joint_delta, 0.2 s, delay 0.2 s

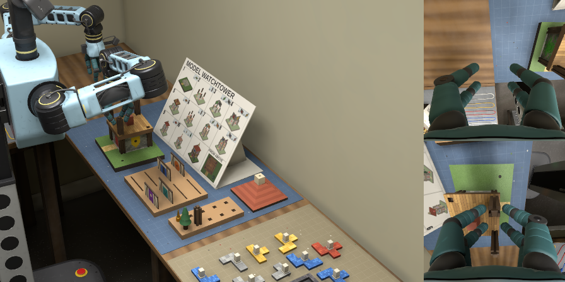R joints 102 8 -101 109 -81 78 97, 320 53 151, 0 -1 -100, -100 -5 0, 25, tips 19 -21 131, 19 21 131, -19 19 131, -19 -19 131. L joints 120 91 -113 136 -85 95 -43, 329 319 190, 0 0 -100, 5 -100 0, 50, tips 19 33 131, 19 -33 131, -19 -33 131, -19 33 131. Torso joints 692. Base. Camera -178 -1845 1305, 34 77 -54, 91 -41 0

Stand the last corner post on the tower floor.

R532570533542538534494494t500503499i500494498m500494498r500506498 L500499500500500500501501t500500501i500500500m500501500r500499500 B500500500
